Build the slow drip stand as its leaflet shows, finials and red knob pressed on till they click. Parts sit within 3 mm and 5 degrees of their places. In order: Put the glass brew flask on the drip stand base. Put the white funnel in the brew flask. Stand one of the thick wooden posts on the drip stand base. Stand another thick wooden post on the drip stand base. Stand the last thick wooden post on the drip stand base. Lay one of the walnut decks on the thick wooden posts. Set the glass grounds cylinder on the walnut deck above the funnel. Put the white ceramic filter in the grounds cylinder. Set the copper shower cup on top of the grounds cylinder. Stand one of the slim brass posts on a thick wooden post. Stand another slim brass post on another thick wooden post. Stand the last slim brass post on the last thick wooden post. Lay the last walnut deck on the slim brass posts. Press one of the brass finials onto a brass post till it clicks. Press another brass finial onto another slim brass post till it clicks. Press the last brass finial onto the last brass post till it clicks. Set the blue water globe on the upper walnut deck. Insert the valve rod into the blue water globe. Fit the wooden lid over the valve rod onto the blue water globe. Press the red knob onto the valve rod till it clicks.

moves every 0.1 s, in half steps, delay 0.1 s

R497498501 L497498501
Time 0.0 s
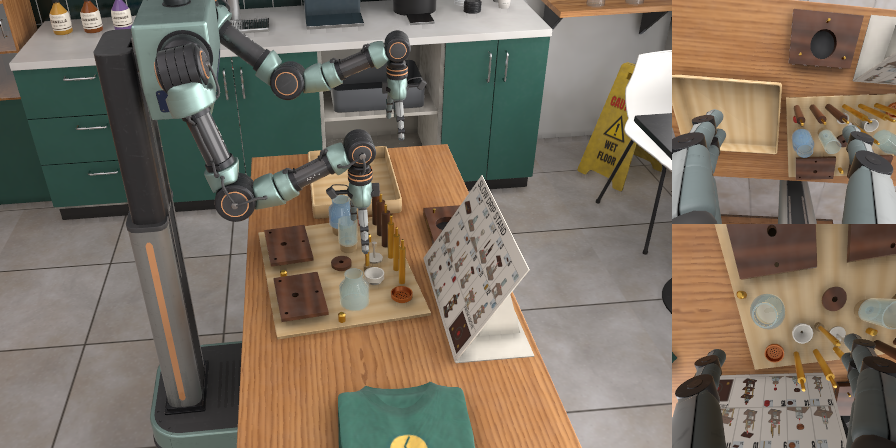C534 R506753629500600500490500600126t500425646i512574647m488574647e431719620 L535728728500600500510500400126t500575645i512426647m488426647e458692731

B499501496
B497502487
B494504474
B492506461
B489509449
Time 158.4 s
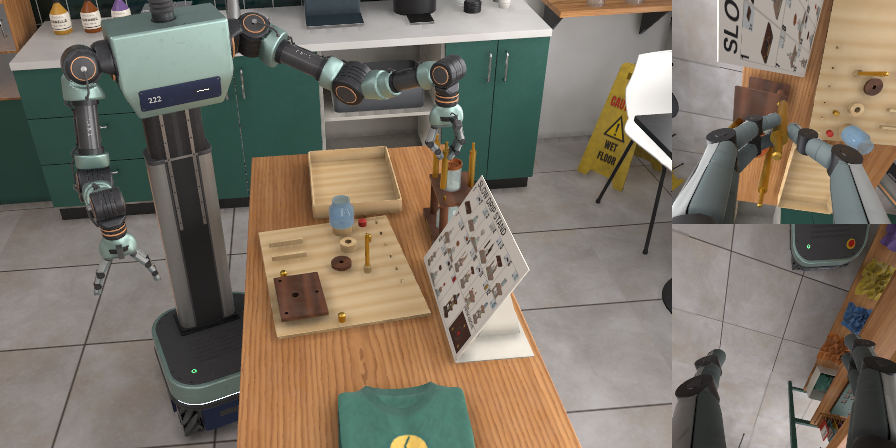C534 R355777615500600500591500541126t500425646i512574647m488574647e323743683 L565730684500600500403500478007t500511644i512489646m488486646e503695729

L501526507
L496520500
L496512500i500510496m500515493
hold
hold
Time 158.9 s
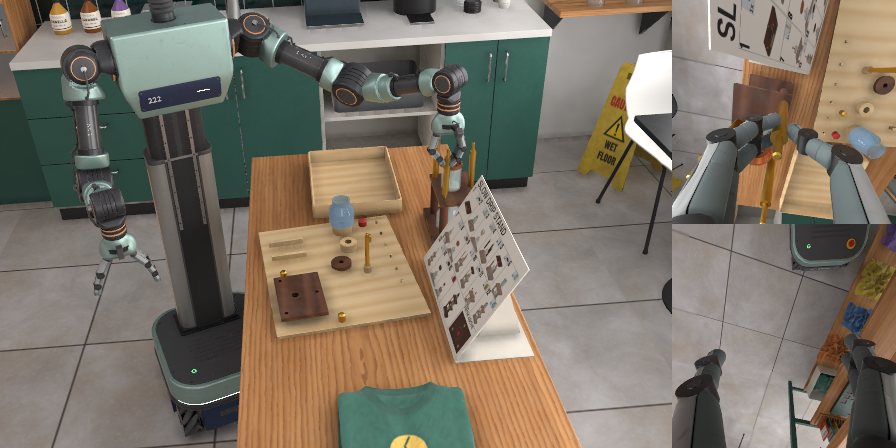C534 R355777615500600500591500541126t500425646i512574647m488574647e323743683 L566736685501600500403500478007t500511644i512488646m488487646e503697732

hold
hold
hold
L493496501
hold
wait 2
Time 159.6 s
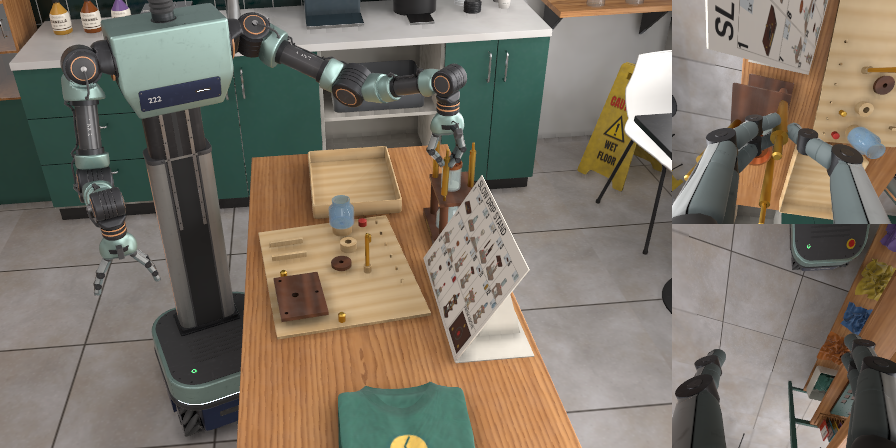C534 R355777615500600500591500541126t500425646i512574647m488574647e323743683 L565736685501600500403500478006t500511644i512488646m488487646e503698732

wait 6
L499496502
L499498502
L497504501
L496506503
hold
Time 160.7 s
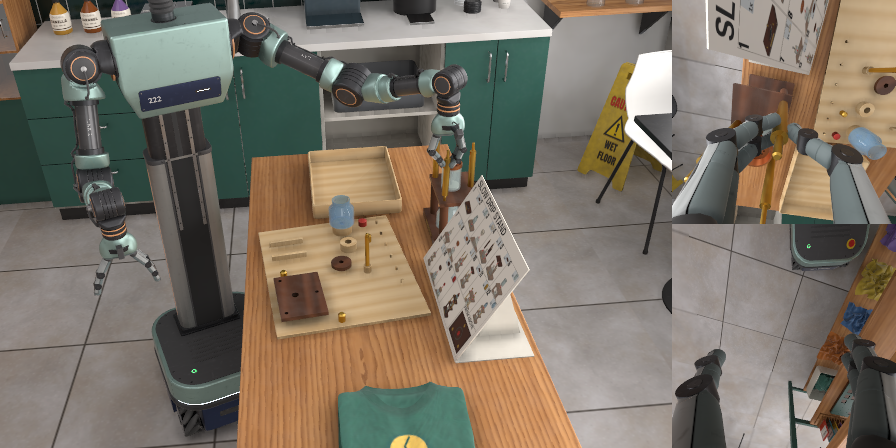C534 R355777615500600500591500541126t500425646i512574647m488574647e323743683 L566737685500600500403500478006t500511644i512488646m488487646e503698732

L496500503
L497500501
L497500501
L497500501
L495502502
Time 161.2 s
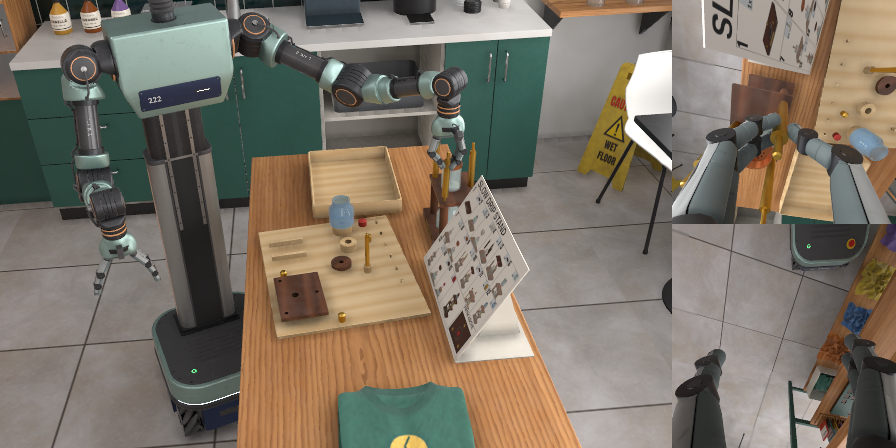C534 R355777615500600500591500541126t500425646i512574647m488574647e323743683 L566738685500600500403500478006t500511644i512488646m488487646e503698732

L495506502
L496508503
L496508503
L497506501
L497504501
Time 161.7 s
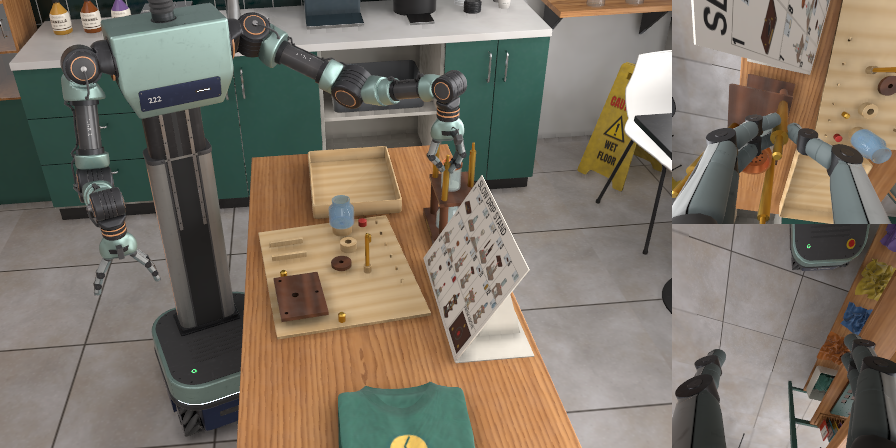C534 R355777615500600500591500541126t500425646i512574647m488574647e323743683 L566741685500600500403500478006t500511644i512488646m488487646e503699733

L497502501
Li500509497m500516493
L496500503
hold
hold
L499502502t500491496i500505498m500509496
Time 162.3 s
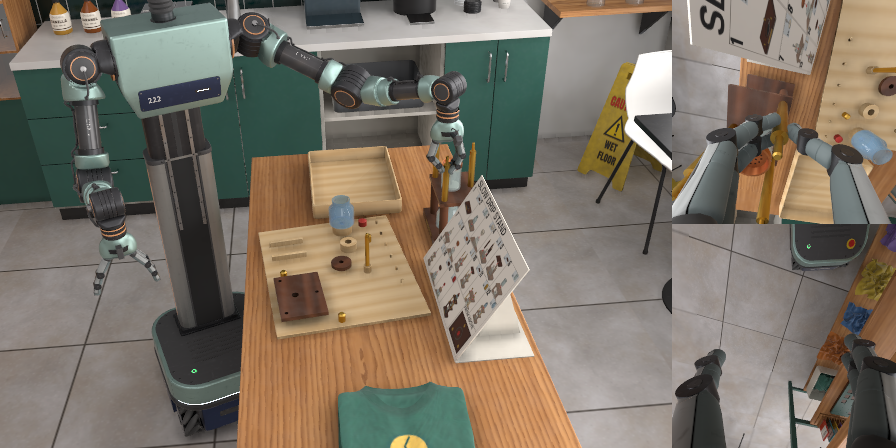C534 R355777615500600500591500541126t500425646i512574647m488574647e323743683 L566741685501600500403501478006t500511644i512488646m488487646e503699733

Lt500499500i500501500m500501500
L496502503t500501500i500499500m500499500
Lt500503500i500497500m500498500
L498498503t500503500i500496500m500496500
L499492502t500508500i500492500m500493500
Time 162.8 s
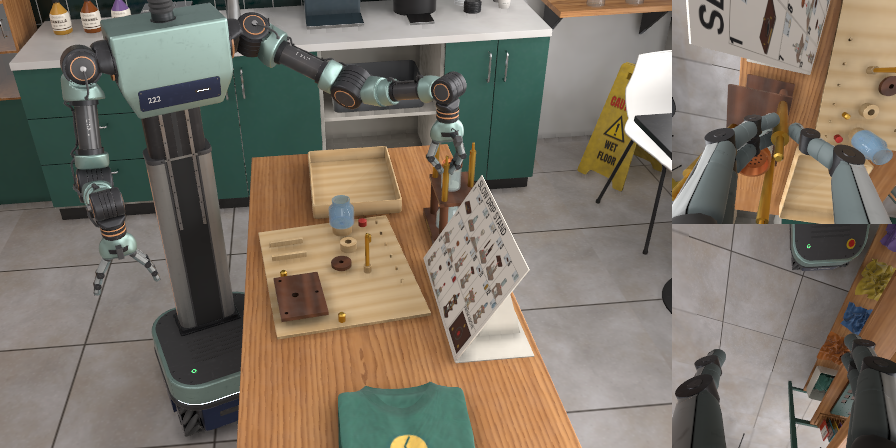C534 R355777615500600500591500541126t500425646i512574647m488574647e323743683 L566742685501600500403500478012t500514645i512486646m488484646e503699733

L497480501t500518500i500483500m500483500
L496468503t500524501i500477501m500477501
L496456503t500528501i500473501m500473501
L496452503t500528500i500472500m500472500
L496452503t500525500i500472500m500473500
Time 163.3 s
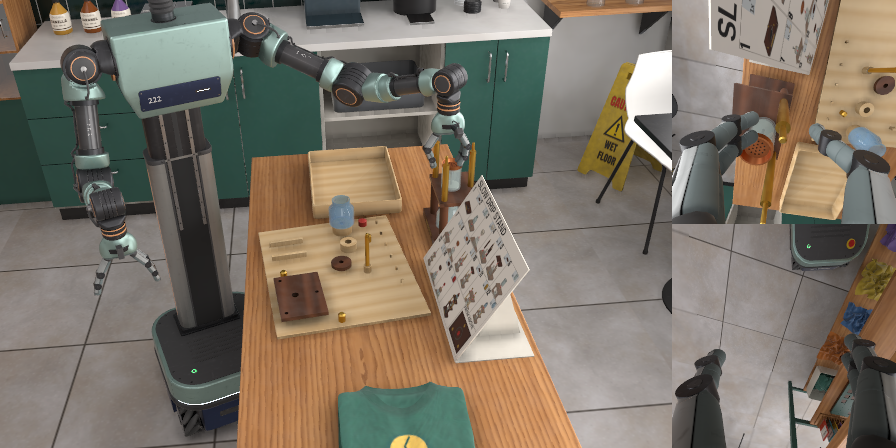C534 R355777615500600500591500541126t500425646i512574647m488574647e323743683 L566735685501600500403501478065t500541646i512461647m488459647e503697732

L497452498t500528499i500471499m500471499
L489456482t500521500i500482500m500480499
L480464461i500488500
L464482434t500505500i500494500
L449498414t500502500m500499500
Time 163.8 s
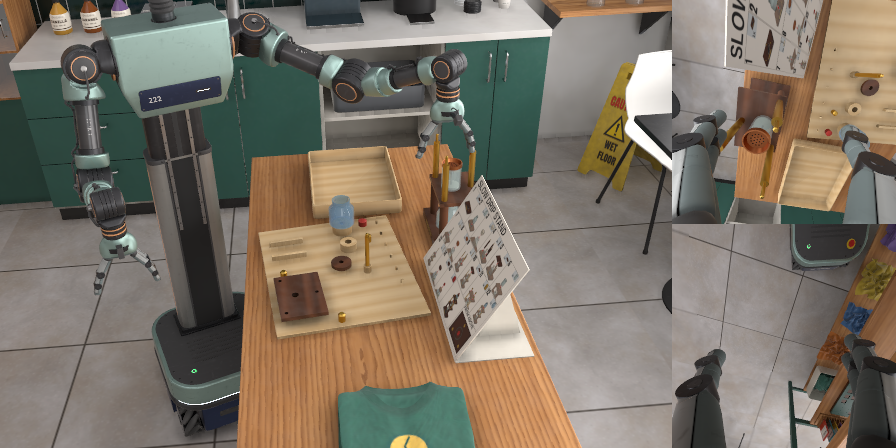C534 R355777615500600500591500541126t500425646i512574647m488574647e323743683 L562725677500600500403500477126t500574646i512427647m488426646e502692724

L435518415
L426532424
L416546437
L413552447499502502500
L414558457
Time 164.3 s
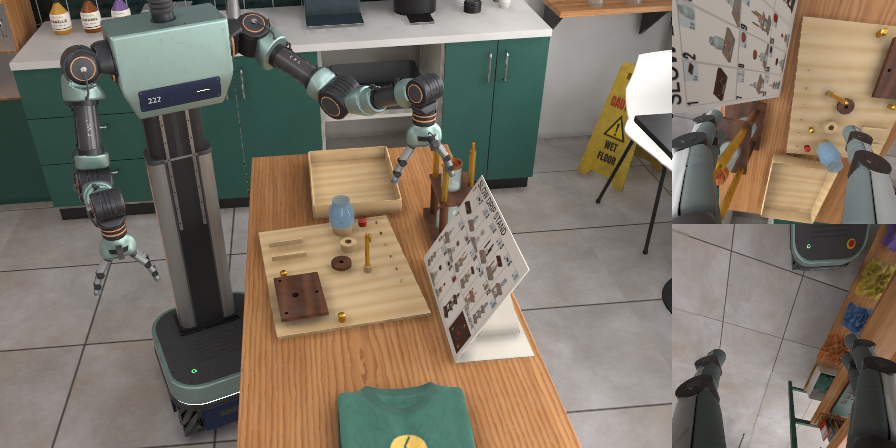C534 R355777615500600500591500541126t500425646i512574647m488574647e323743683 L543734658500600500402500478126t500575646i512425647m488426646e493702714

L412560457
L410558456
L409554454
L409554454500502500500
L409552454
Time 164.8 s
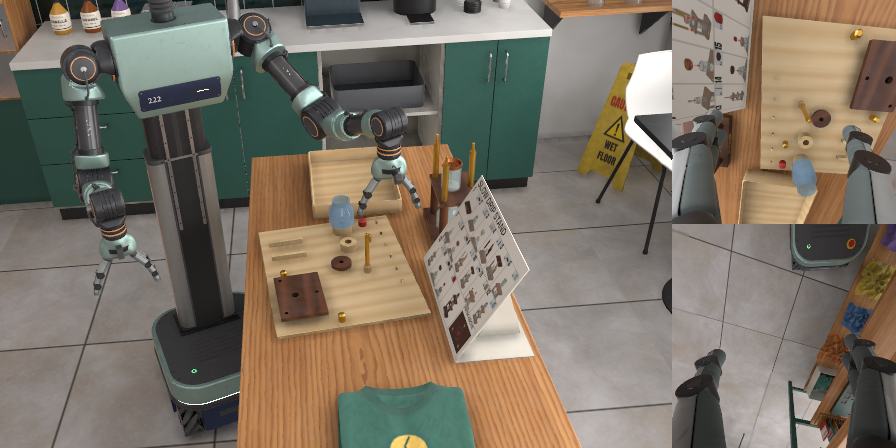C534 R355777615500600500591500541126t500425646i512574647m488574647e323743683 L520750646500600500402500479126t500575646i512425647m488426646e479715710

L407552453
L408552455
L406552459
L407552462500502500500
L406554463
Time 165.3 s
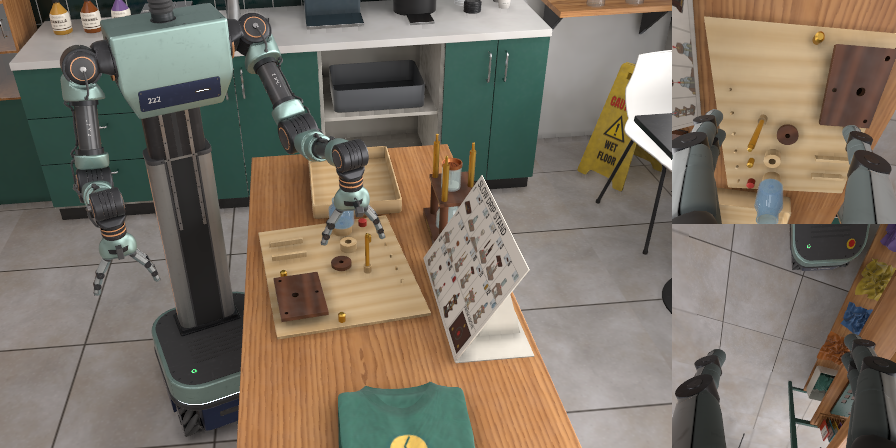C534 R355777615500600500591500541126t500425646i512574647m488574647e323743683 L498763635500600500402500479126t500575646i512425647m488426646e465721705

L409556465
L409558465
L411560466
L418562470499502502500
L426562472
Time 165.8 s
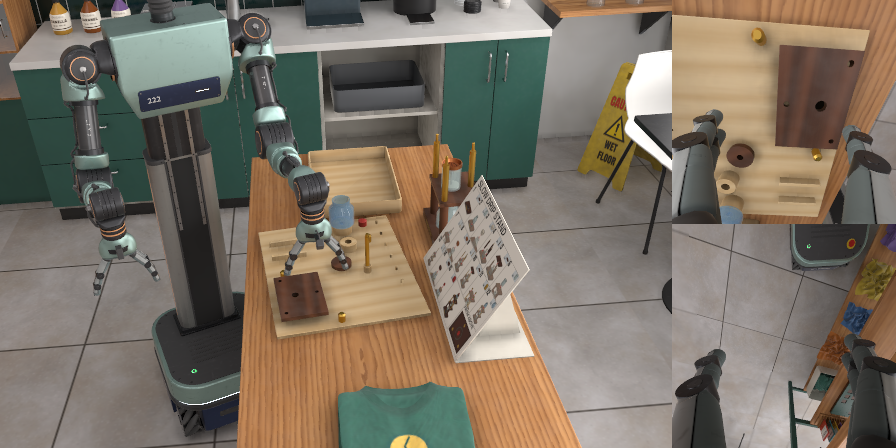C534 R355777615500600500591500541126t500425646i512574647m488574647e323743683 L474779625500600501402500480126t500575646i512426647m488426646e448723700

L446556481
L471544491498500499500
L489524499
L497506501
hold
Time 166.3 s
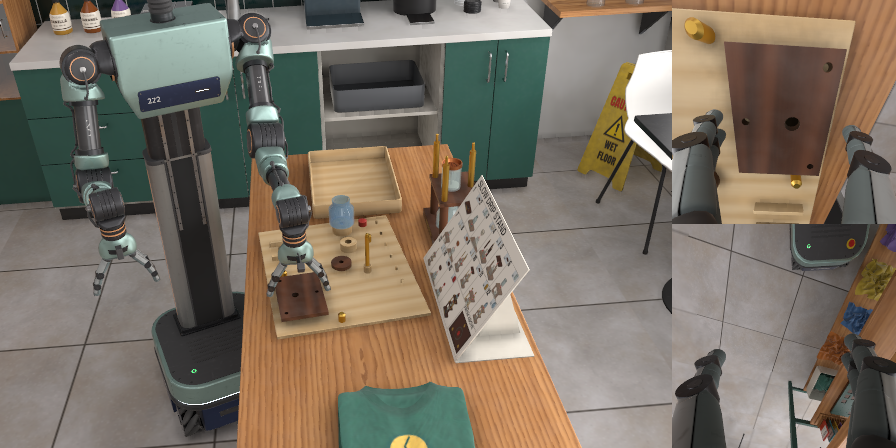C534 R355777615500600500591500541126t500425646i512574647m488574647e323743683 L464791621500600500402500481126t500575646i512426647m488426646e443721697

hold
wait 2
L503498504
L504500505
hold
L501498503
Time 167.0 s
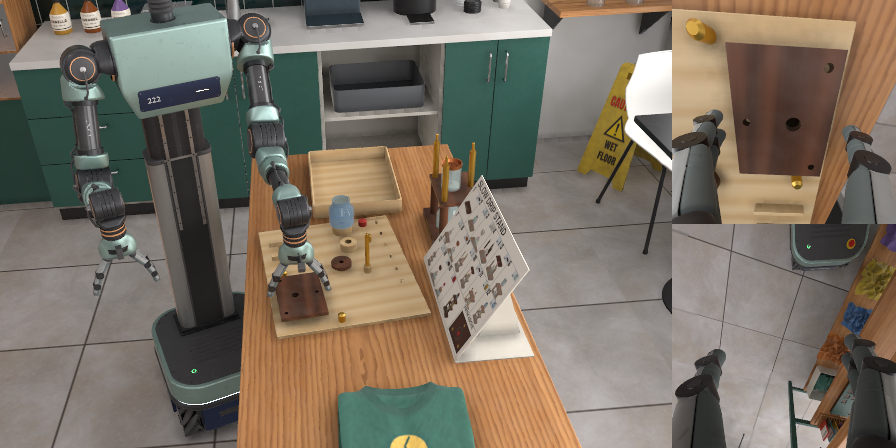C534 R355777615500600500591500541126t500425646i512574647m488574647e323743683 L464791621500600500402500481126t500575646i512426647m488426646e443721697

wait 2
L501500503
L500504504
L500512504498500499500
L498518503
L499520502
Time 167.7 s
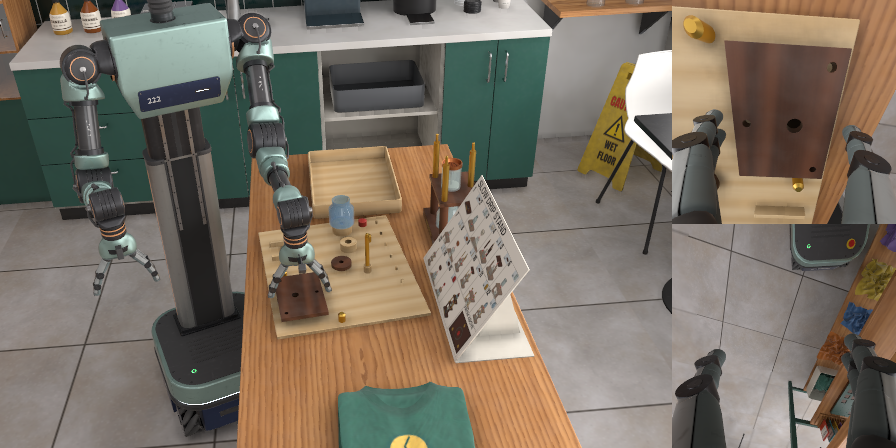C534 R355777615500600500591500541126t500425646i512574647m488574647e323743683 L465792621500600500402500481126t500575646i512426647m488426646e443721697

L501516503
hold
hold
L498498503
hold
hold
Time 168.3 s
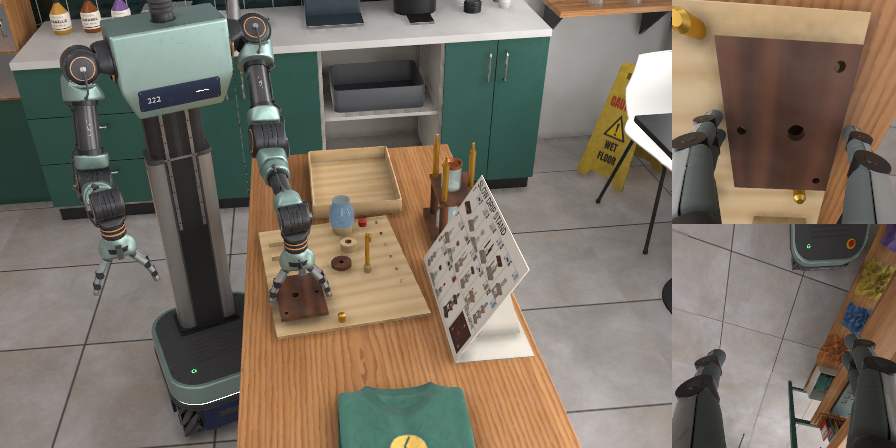C534 R355777615500600500591500541126t500425646i512574647m488574647e323743683 L464796621500600500402500481126t500575646i512426647m488426646e443721697

L501498503
Lt500495500i500505500m500505500
hold
Lm500505500
Lt500497500i500503500m500504500
Lt500497500i500504500m500505500
Lt500497500m500500499
Lt500501500i500499500m500501500
Lt500489503i500507502m500509502
Lt500477505i500516504m500519504
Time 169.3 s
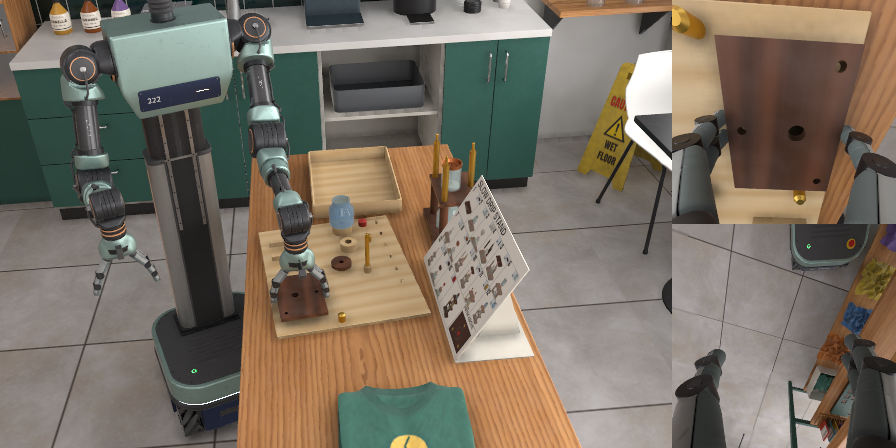C534 R355777615500600500591500541126t500425646i512574647m488574647e323743683 L464796621500600500402500481121t500570645i512432647m488432646e443720697

Lt500468504i500524504m500525504
hold
Lt500469502i500523503m500525503
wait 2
L503478504
L507456508
L523434520498502499500
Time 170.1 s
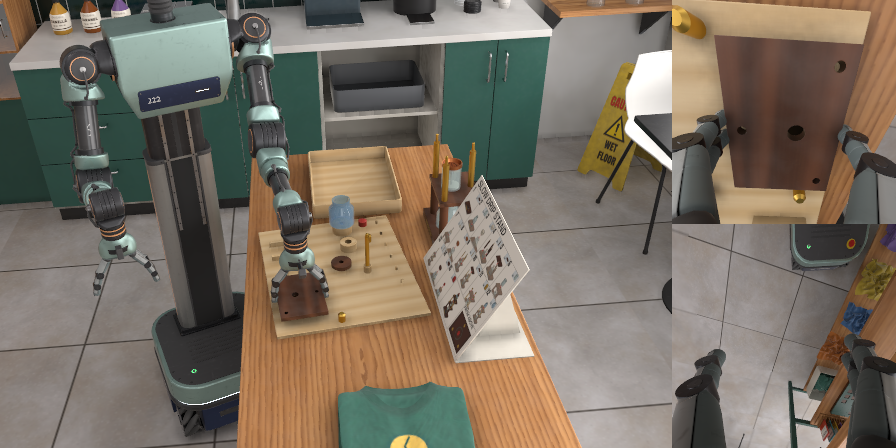C534 R355777615500600500591500541126t500425646i512574647m488574647e323743683 L465795621500600500402500481116t500567646i512434648m488434647e443721697

L542424535498502499500
L559422547497502498500
L569424553496502500500
L576432556497502498500
L578438557497502498500
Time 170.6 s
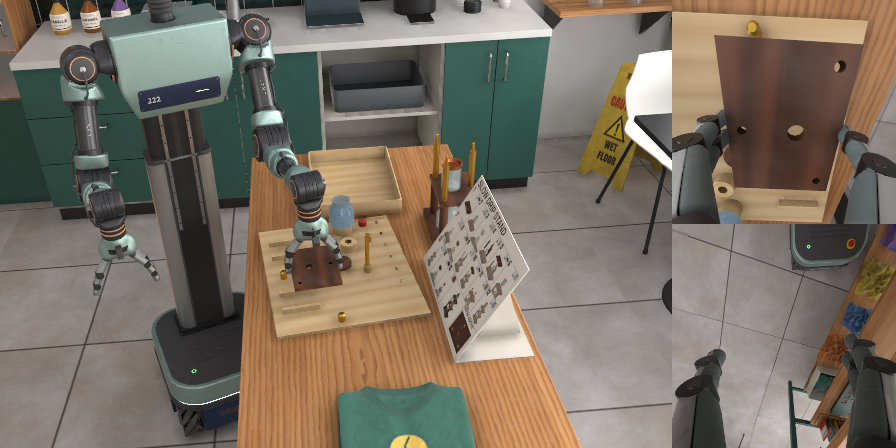C534 R355777615500600500591500541126t500425646i512574647m488574647e323743683 L478775631501600496402501483116t500567646i512434648m488434647e449729708

L578444557495502497500
L580446561496502495500
L580446561496502495500
L579446560496502495500
L579446563495502493500
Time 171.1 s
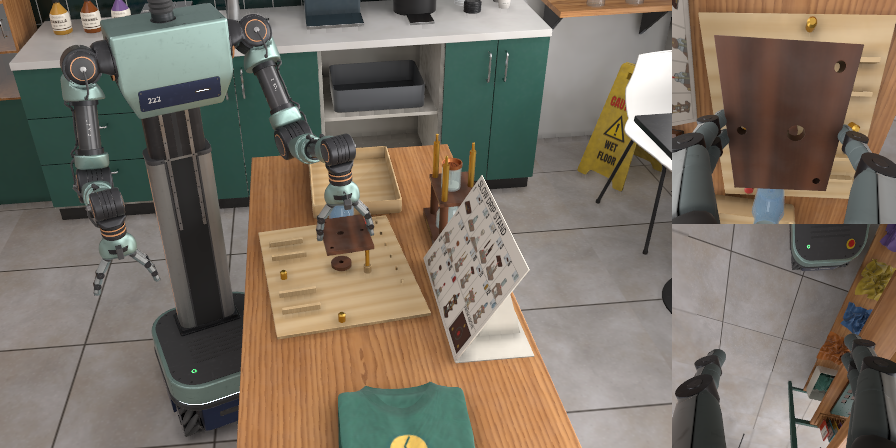C534 R355777615500600500591500541126t500425646i512574647m488574647e323743683 L500761646505600491401503485116t500567646i512434648m488434647e467730720

L578444562497502494500
L577440564497502494500
L573438562497502494500
L570440560499502493500
L571438558499502493500
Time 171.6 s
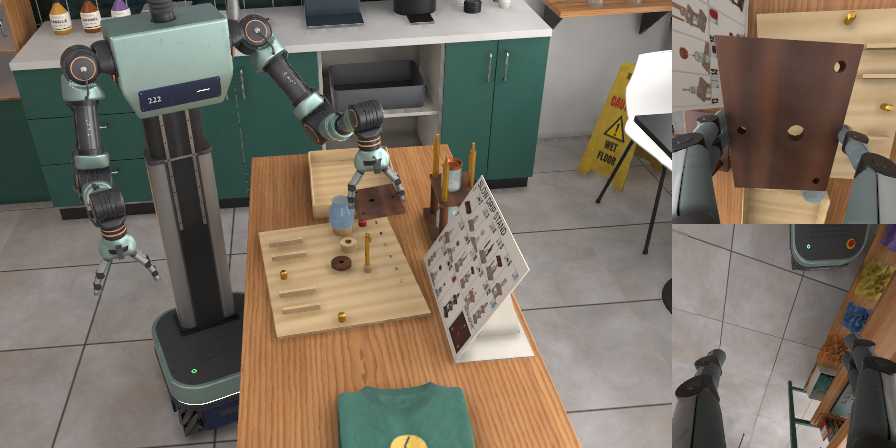C534 R355777615500600500591500541126t500425646i512574647m488574647e323743683 L519747661510599488401508486116t500567646i512434648m488434647e483725733

L573438557500502496500
L576440556500502496500
L578442557503502495500
L578444557
L579448556504502497500
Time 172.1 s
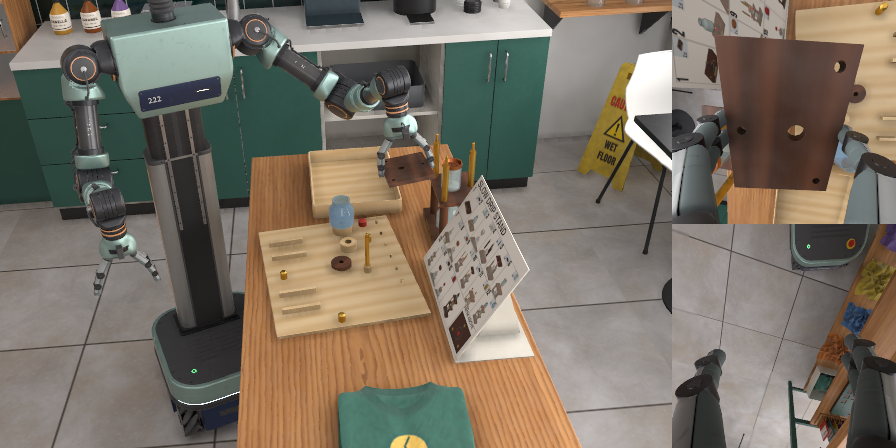C534 R355777615500600500591500541126t500425646i512574647m488574647e323743683 L540732676515598488402513488116t500567646i512434648m488434647e499712746

L582450558505502498500
L583458560508502502500
L582466562508502507500
L581478564508502511500
L578488565510502515500
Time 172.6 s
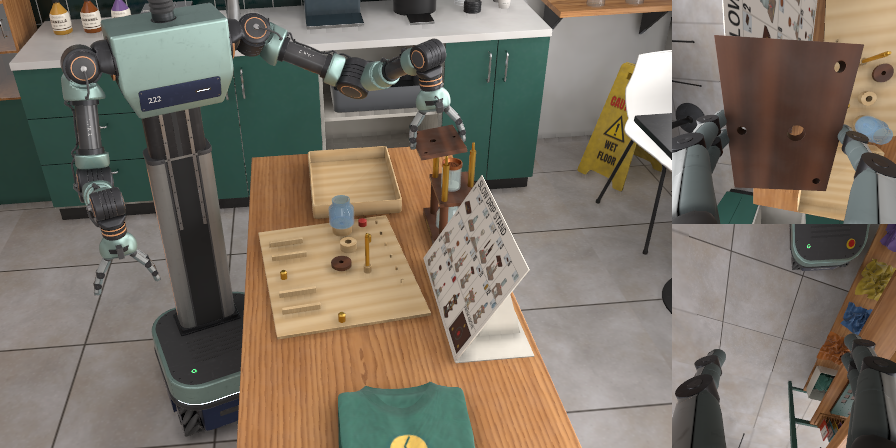C534 R355777615500600500591500541126t500425646i512574647m488574647e323743683 L565720693511599494401510491116t500567646i512434648m488434647e507695747

L557506553508502514500
L539518540508500511500
L520526522506500506500
L503526506
L496520500
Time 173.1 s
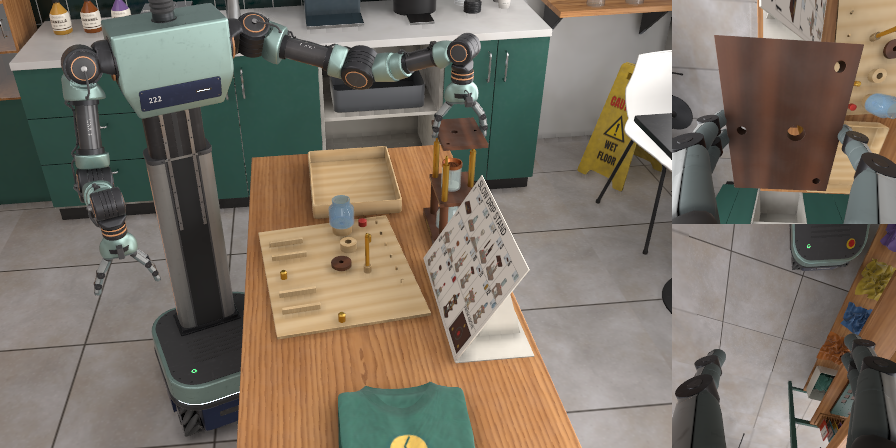C534 R356777615500600500591500541126t500425646i512574647m488574647e323743683 L577724704500600499400499492116t500567646i512434648m488434647e509688740

L495512502
L496504503
L496500503
hold
hold
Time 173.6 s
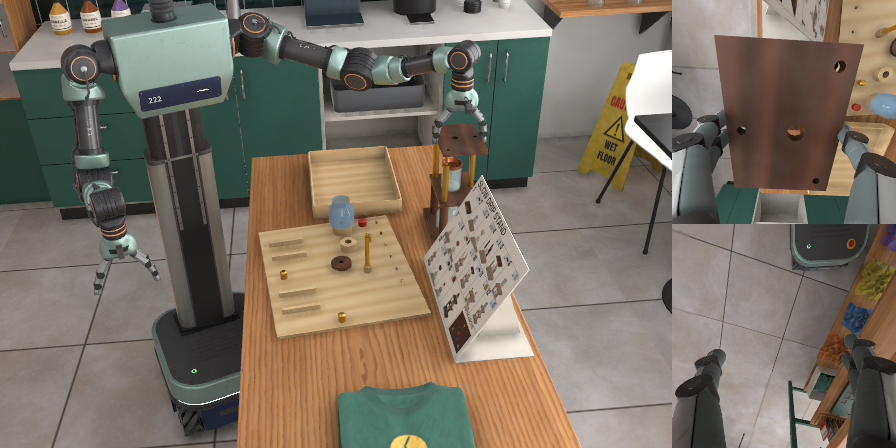C534 R355777615500600500591500541126t500425646i512574647m488574647e323743683 L577728704500600500400500493116t500567646i512434648m488434647e508689741

hold
hold
L495496502
L491494500
Li500522503m500526503
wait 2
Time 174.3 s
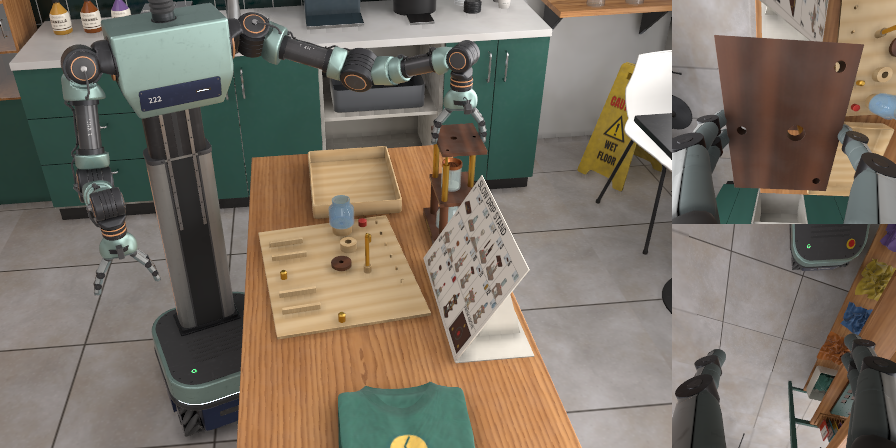C534 R355777615500600500591500541126t500425646i512574647m488574647e323743683 L576728703500600500400500492116t500567646i512434648m488434647e508690741

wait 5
L495496502
hold
L495498502
L495502502
L496504500
L497502501
L496500503
L495500502
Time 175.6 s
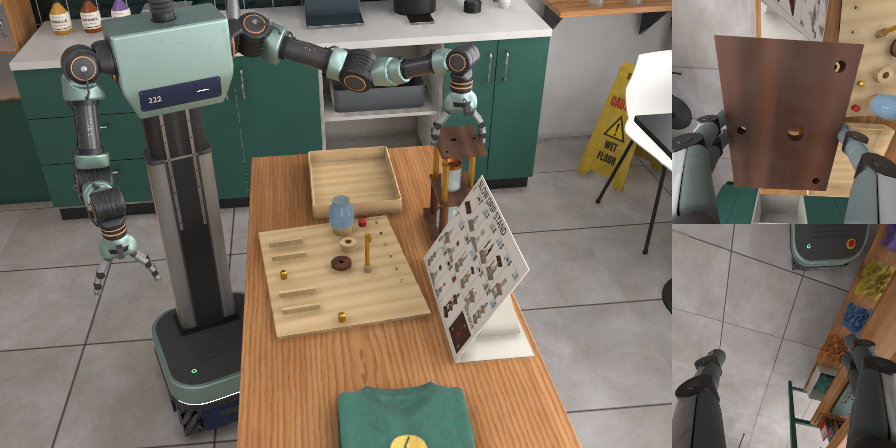C534 R355777615500600500591500541126t500425646i512574647m488574647e323743683 L576729703500600500400500492116t500567646i512434648m488434647e508690741

L495500502
L495500502
L496502503
L496504503
L496506503
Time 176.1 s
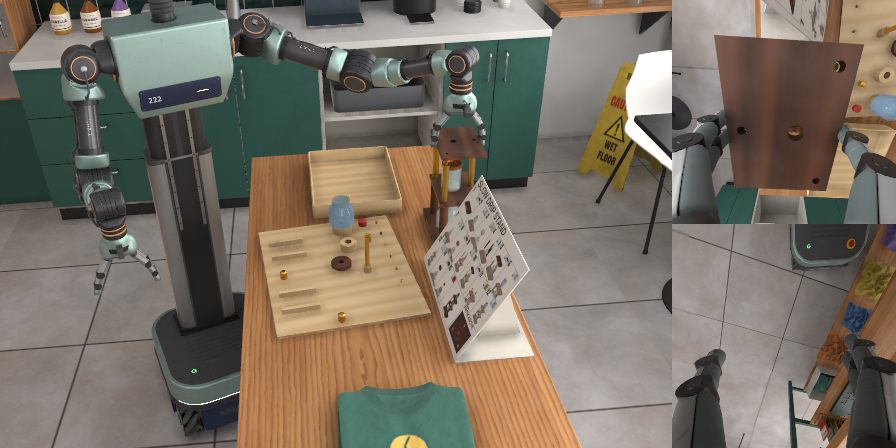C534 R355777615500600500591500541126t500425646i512574647m488574647e323743683 L576730703500600500400500492116t500567646i512434648m488434647e508691741

L495508502
L496508500
L497508501
L496506503
L496506503
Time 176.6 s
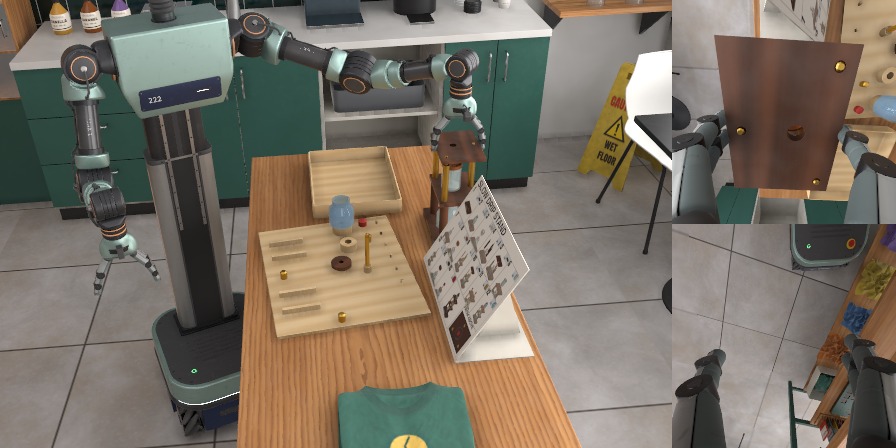C534 R355777615500600500591500541126t500425646i512574647m488574647e323743683 L576734703500600500400500492116t500567646i512434648m488434647e508692742

L496506503
L495508502
L495506502
hold
hold
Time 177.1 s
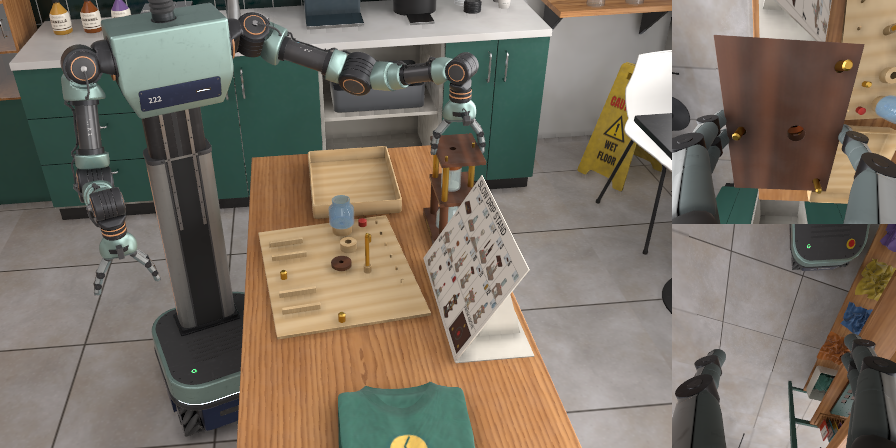C534 R355777615500600500591500541126t500425646i512574647m488574647e323743683 L576736703500600500400500492116t500567646i512434648m488434647e508693742

hold
Lt500475503i500517502m500522503
L497502501t500491502i500506501m500508502
Lt500501500i500499500m500499500
Lt500502500i500498501m500498500
L497498501t500503500i500497501m500497500
L496492503t500503501i500497501m500497501
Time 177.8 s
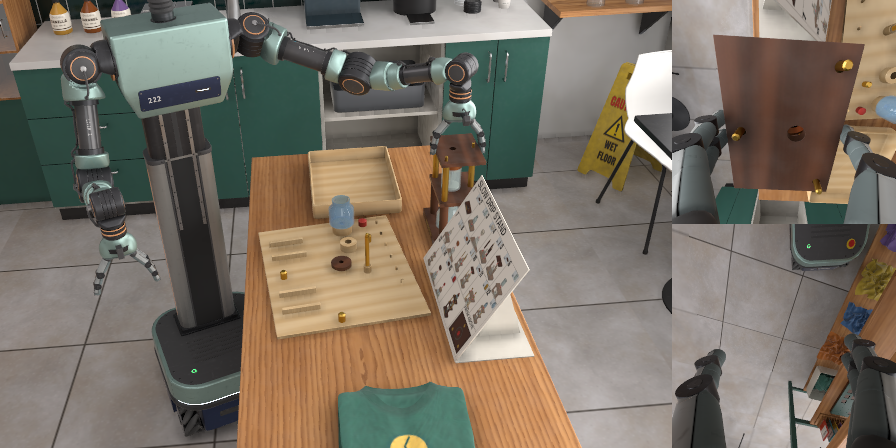C534 R355777615500600500591500541126t500425646i512574647m488574647e323743683 L576736703500600500400500492121t500569646i512431647m488432646e507693742

L496482503t500506500i500497500m500495500
L496476503t500504500i500497499
L496474503m500498500
L496476503
L497484501
